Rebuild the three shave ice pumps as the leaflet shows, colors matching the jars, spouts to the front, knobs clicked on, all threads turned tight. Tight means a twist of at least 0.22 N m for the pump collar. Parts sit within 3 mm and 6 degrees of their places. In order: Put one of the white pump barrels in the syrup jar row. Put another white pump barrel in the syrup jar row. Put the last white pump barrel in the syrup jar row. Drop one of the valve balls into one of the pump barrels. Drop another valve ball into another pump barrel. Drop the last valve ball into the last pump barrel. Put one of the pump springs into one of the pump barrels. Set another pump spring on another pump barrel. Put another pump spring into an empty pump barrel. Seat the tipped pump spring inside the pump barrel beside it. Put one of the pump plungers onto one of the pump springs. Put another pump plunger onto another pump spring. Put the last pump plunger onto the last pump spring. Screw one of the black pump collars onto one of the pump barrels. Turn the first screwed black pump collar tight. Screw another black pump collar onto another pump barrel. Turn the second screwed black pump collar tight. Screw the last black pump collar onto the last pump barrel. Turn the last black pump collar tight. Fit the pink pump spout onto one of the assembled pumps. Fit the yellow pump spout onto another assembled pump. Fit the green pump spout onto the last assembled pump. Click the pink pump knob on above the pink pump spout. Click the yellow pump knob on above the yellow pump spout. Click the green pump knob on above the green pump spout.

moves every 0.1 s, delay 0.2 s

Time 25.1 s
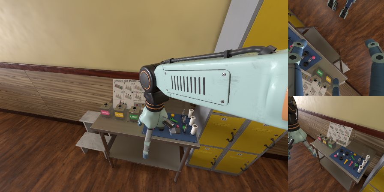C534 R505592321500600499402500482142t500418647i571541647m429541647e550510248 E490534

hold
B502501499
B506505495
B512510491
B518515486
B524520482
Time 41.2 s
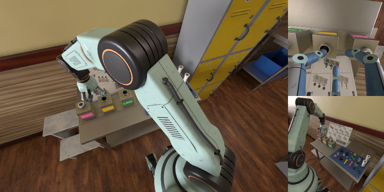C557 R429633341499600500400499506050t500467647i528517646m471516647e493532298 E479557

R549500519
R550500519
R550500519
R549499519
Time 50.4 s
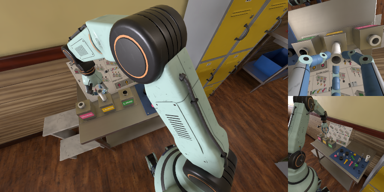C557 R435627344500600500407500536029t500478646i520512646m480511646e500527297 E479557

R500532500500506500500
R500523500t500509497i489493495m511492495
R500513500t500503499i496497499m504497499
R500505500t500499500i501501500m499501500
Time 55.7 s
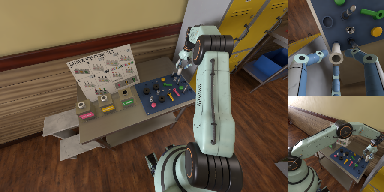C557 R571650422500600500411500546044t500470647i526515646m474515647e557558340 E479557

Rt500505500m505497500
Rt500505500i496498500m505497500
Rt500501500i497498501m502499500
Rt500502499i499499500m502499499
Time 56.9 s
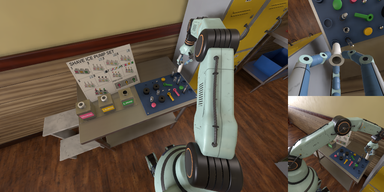C557 R568636420500600500411500546029t500478646i521512646m480512647e556552337 E479557

R463473477i489495495
R460480475m513491494
R458485474t500511496i487494494m514490493
R457488474t500512495i485493493m516490492
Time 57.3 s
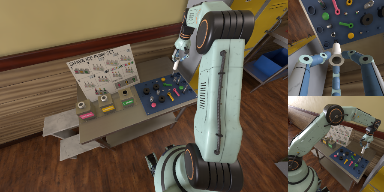C557 R554623411500600500411500546029t500478646i520512646m480512647e549537328 E479557

R457491473t500511496i487493494m515491493
R458492473t500512495i486492493m516490492
R457492473i485492493m517490492
R457492474
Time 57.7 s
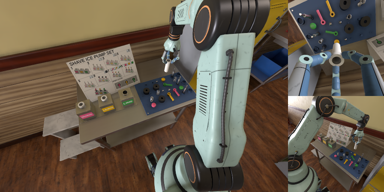C557 R535618399501600500411500546029t500479646i520512646m480511647e541527318 E479557

R456492474m517490491
R457492473t500511495i487493494m515490492
R457493473t500510496i488494495m514491494
R457492473t500511495i487493494m515491492
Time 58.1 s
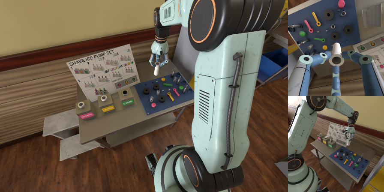C557 R516614387501600500411501546029t500479646i520512646m480511646e534520308 E479557

R457492474t500512495i485492493m517490492
R457493473t500510496i487494495m515491493
R457493473t500512495i486493493m516490492
R456494473t500510496i487494495m515491493
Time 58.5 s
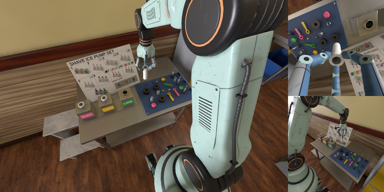C557 R497611375501600500411501546029t500479646i520512646m480511647e529516301 E479557

R457496474t500509496i489495495m513492494
R457500474t500510496i487494494m515491493
R460505475t500509496i489495495m513492494
R470513482
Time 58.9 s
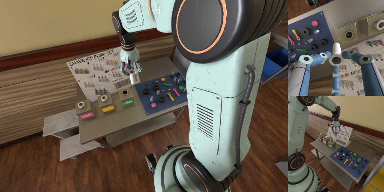C557 R478609363501600500411501546029t500479646i520512646m480512647e524515296 E479557

R482517489t500508497i490495496
R492514495
R498507499
R500503500500500501500m512492494
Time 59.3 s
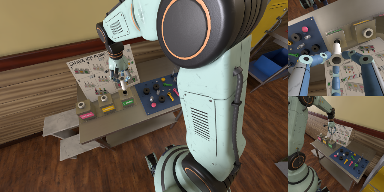C557 R467614356501600500411501545029t500478646i520512646m480511647e519516295 E479557

hold
hold
hold
R501505500500495500500
R501510500500490500500
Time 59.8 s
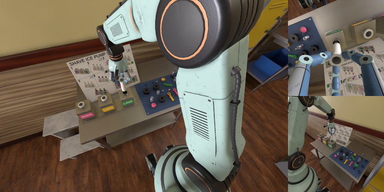C557 R466615356500600500411500546029t500478646i520512646m480511647e518516295 E479557

R501512500500488500500
R500512500500488500500
R500512500500489500500
R500513501500489500500
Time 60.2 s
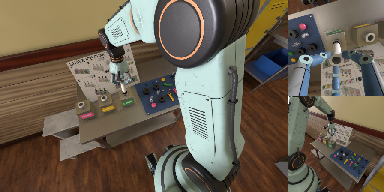C557 R467619356500600500406500535029t500478646i520512646m480511647e518517296 E479557

R500517501500489500500
R500524500500490500500
R500532500500490500500
R499536500500490500500
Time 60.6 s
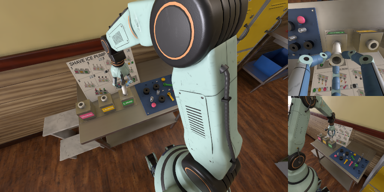C557 R467625356500600500402500518029t500478646i520512646m480511647e516519299 E479557

R499531500500494500500
R500523500t500507497i491496496m510494495
R500513500t500502499i497499499m503498499
R500505500t500499500i501501500m499500500
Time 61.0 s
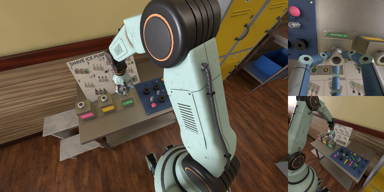C557 R467639356500600499400500505029t500478646i520512646m480511647e512524303 E479557

R500501500t500497500i503502500m497502500
Rt500495500i504502500m496502500
Rt500489500i508505500m492505500
Rt500492500i506503500m494504500
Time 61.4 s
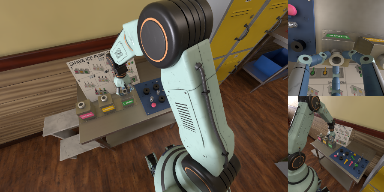C557 R467643356500600500400500505032t500477647i521513646m479512647e511525305 E479557

hold
R500498500
R501489500
R505482503t500507500i495497501m507496500
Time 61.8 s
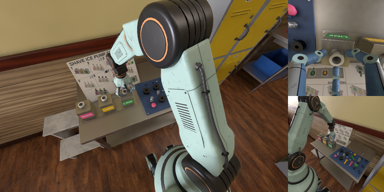C557 R467643356500600500400500505050t500467647i528517646m472516647e511525305 E479557

R516482513500502500500t500512500i491494501m511494500
R528487523500504500500i490494500
R536496529500504500500t500503499i495497498m505497498
R539505530500504500500t500508497i490494495m510494495
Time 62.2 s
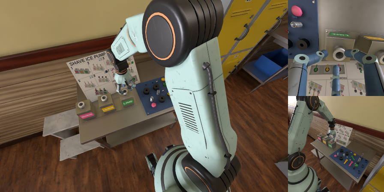C557 R470637359500600500400500506040t500473647i525515647m476514647e514523304 E479557

R539511531500505500500t500503499i496498499m504498499
R538513531501505500500t500507498i492496497m508495497
R538515530501505499500t500508496i489494495m510494495
R537515530500505499500t500497502i503502502m495502502
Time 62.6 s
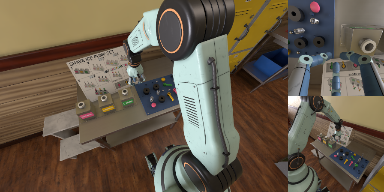C557 R486638372499600499401499513019t500482645i515509644m486508644e520524309 E479557

R537516530500504500500i507504504
R537516529501504500500
R537517529501505499500m496503502
R536519529500505499500
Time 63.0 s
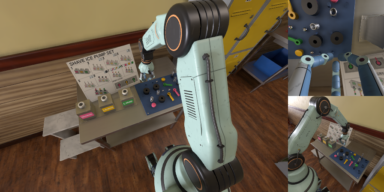C557 R502645385499600499402500520018t500482646i514508645m486508645e525530318 E479557

R533521527500504500500
R529522523501503500500
R518520514501502500500
R508516506
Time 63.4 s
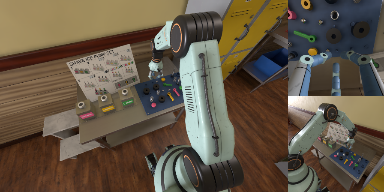C557 R518653398500600499404500527025t500479647i518511646m482510646e531540328 E479557

R502509502
hold
hold
R500501500
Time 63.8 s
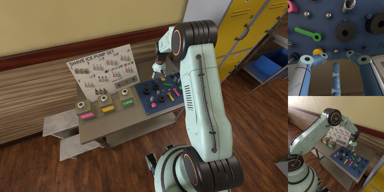C557 R523660402499600499404500529026t500479647i518511646m482511647e533545332 E479557

R501508500
R501516500
R500521500
R500521500
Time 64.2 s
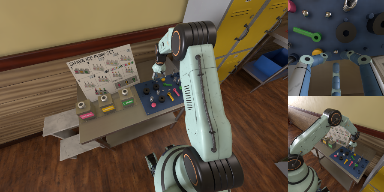C557 R523661402500600500404500528026t500479647i518511646m482511647e533546333 E479557

R500516500
R500509500t500506500i496498500m504497500
R500504500
R500503500t500506500i496497500m504497500
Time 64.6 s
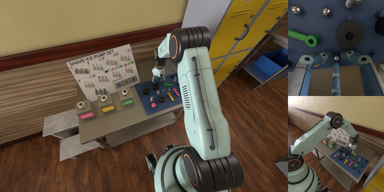C557 R523670402500600500404500528025t500479647i518511646m482511647e533550336 E479557

Rt500506500i496497500m505498500
Rt500506500i496497500m505498500
Rt500501500i495497500m505498500
Rt500503498i495497497m504497497
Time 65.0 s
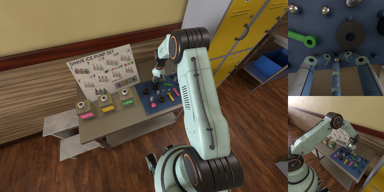C557 R523671402500600500404500528014t500487647i514508647m487508647e533551336 E479557

R500499500t500507495i491495494m509494494
R500491500t500511494i487493492m513493492
R498480499m512493493
R492468495
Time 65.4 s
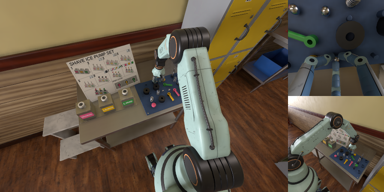C557 R523670402500600500404500528011t500488646i513507646m488507647e533551336 E479557

R483461490
R473461484
R465467479
R459475476
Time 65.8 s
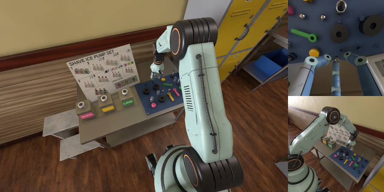C557 R518656399500600500404500528011t500488646i512507646m488507646e532543331 E479557

R456481475
R454486474
R454490473
R453491473
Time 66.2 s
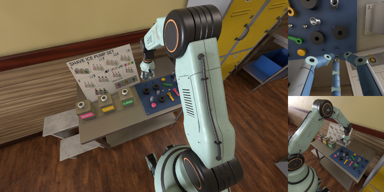C557 R502646389500600500404500528011t500488646i512507646m488507646e525533321 E479557

R454491473
R454491474
R453492474
R453492473
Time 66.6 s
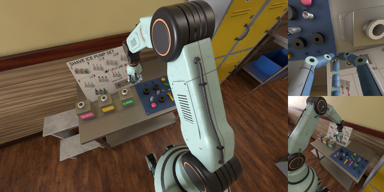C557 R480642376500600500404500528011t500488646i512507646m488507646e517530314 E479557

R453491473
R454491473
R454492473
R453492473
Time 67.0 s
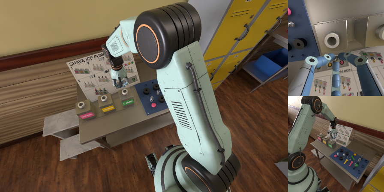C557 R459638364500600500404500528011t500488646i512507646m488507646e509529308 E479557

R454492473
R453492473
R453492473
R453493473
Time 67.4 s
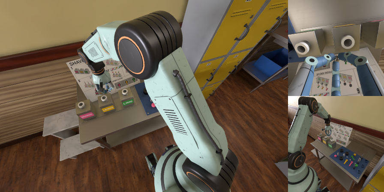C557 R441635353500600500404500528011t500488646i512507646m488507646e500531303 E479557

R453493473
R454496474
R456500474
R465506480
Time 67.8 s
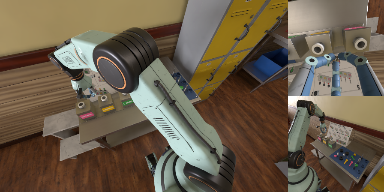C557 R420631341500600500404500528011t500488646i512507646m488507646e490536299 E479557

R475511486
R488510493
R496507498t500508496m513494493
hold
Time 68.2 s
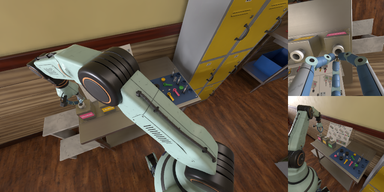C557 R404634331501600500404501528011t500488646i512507646m488507646e480544296 E479557

hold
hold
R500505500
R500510500
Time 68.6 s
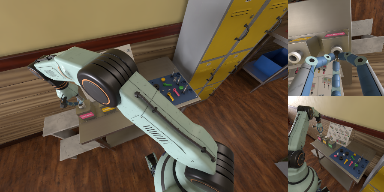C557 R404635331500600500404500528011t500488646i513507646m488507646e479545296 E479557

R499510500
R499507500t500506497i491495495m509495495
R500504500t500502499i497498498m503498498
R501503500t500499500i501501500m499501500
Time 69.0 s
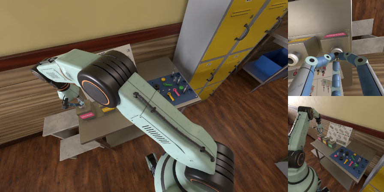C557 R404638331500600500404500528011t500488646i513507646m488507646e478547296 E479557

Rt500497500i503502500m497502500
R500500500t500495500i504502500m496503500
Rt500492500i506503500m494503500
Rt500494500i503502500m496502500
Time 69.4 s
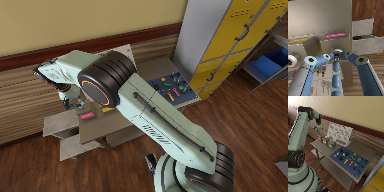C557 R404640331500600500404500528016t500486646i515508646m486508647e478547296 E479557

Rm498501500
hold
R501497500
R503488501
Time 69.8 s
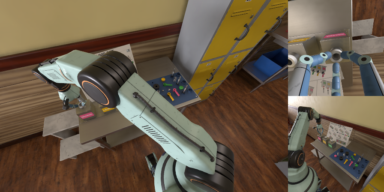C557 R404639331500600500404500528026t500479646i518511646m482511647e478547296 E479557

R510480504500498500500
R527482509500493500500
R542487515500490500500
R550494517500488500500
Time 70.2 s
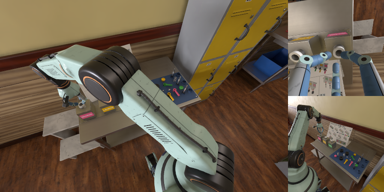C557 R406635332500600500404500527026t500479646i518511646m482511647e480544296 E479557

R552499518500488499500
R552503518500488499500
R551504517500488499500
R552505517500487499500
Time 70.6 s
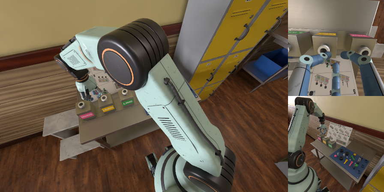C557 R429632340500600500400500508026t500479646i518511646m482511647e493532298 E479557

R552505518500487499500
R551505518500488499500
R551505518500488499500
R551505517500488500500
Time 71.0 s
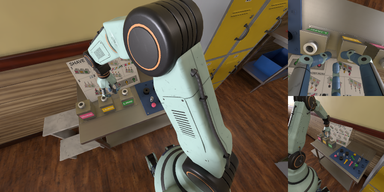C557 R452634348500600500401500489026t500479646i518511646m482511647e505524299 E479557

R552505517500488500500
R551505517501487499500
R552505518501487499500
R551505518500488499500
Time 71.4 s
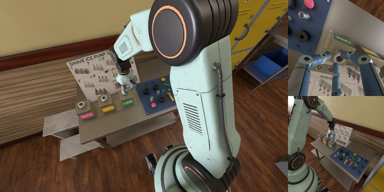C557 R474636356499600500404499471026t500479646i518511646m482511647e516520301 E479557

R551505518500488499500
R551505517500487499500
R551505517500487499500
R551506518500488499500
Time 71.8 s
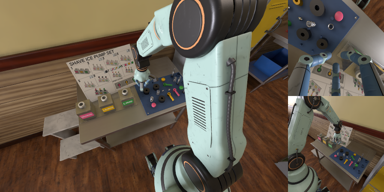C557 R497638364499600500412499453026t500479646i518511646m482511647e524519303 E479557

R552507518501488499500
R551507517501488499500
R550510517500488499500
R549514517500488499500
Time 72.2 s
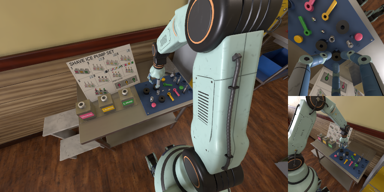C557 R520641372499600500422500437026t500479646i518511646m482511647e532520308 E479557

R546520516501488499500
R539528514501490500500
R529532511500493500500
R516529505500496499500
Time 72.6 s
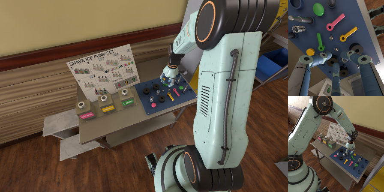C557 R540649379500600500435500424026t500479646i518511646m482511647e540524315 E479557

R505520502
R501510500
R500503500
hold
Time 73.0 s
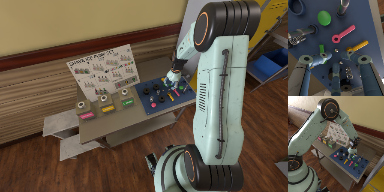C557 R547659381500600500439500421026t500479646i518511646m482511647e544531323 E479557

hold
R500508500
R500517500
R500522500
R500521500
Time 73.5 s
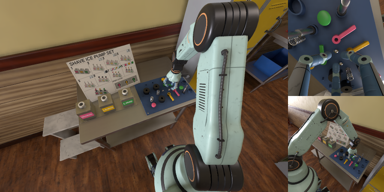C557 R547661381500600500438500421026t500479646i518511646m482511647e544533324 E479557

R500515500
R500509499t500505500i496498500m504498500
R500505500
Ri496498500m504498500
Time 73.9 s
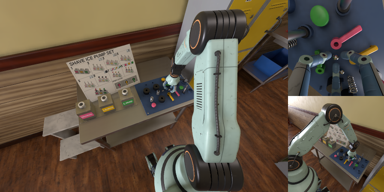C557 R547670381500600500438500421026t500479646i518511646m482511647e544538328 E479557

Rt500505500i496497500m504497500
Ri496497500m504497500
Rt500505500i496497500m504497500
Rt500501499i499499499m501499499
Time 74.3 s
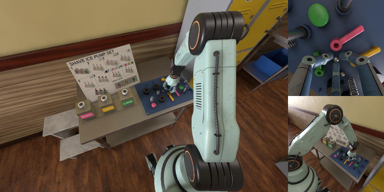C557 R547671381500600500438500421016t500485646i514508647m486508647e544538329 E479557

Rt500504498i494497497m506497497
Rt500508496i490494494m511494494
R500499500t500510495i487493493m513493493
R499491499
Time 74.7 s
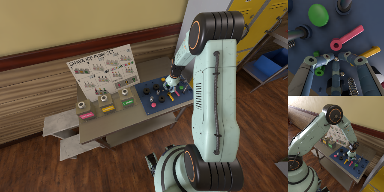C557 R547671381500600500438500421013t500486647i513507647m487507647e544538329 E479557

R495481498
R483473495
R471469490m512493493
R461471487
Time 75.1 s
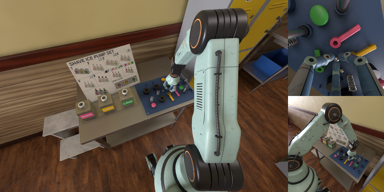C557 R546667381500600500438500421011t500488646i512507646m488507647e543535326 E479557

R455475485
R452479484
R451482484
R450484483
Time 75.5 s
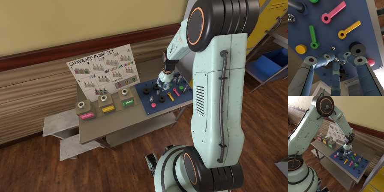C557 R530654375500600500438501421010t500488646i512507646m488507646e536527317 E479557

R450485484
R450484484
R449485484
R450485484
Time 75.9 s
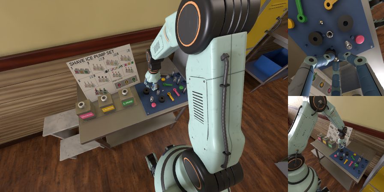C557 R508647368501600500438501421010t500488646i512507646m488507646e528522309 E479557

R450485484
R450485483
R450485483
R450485484
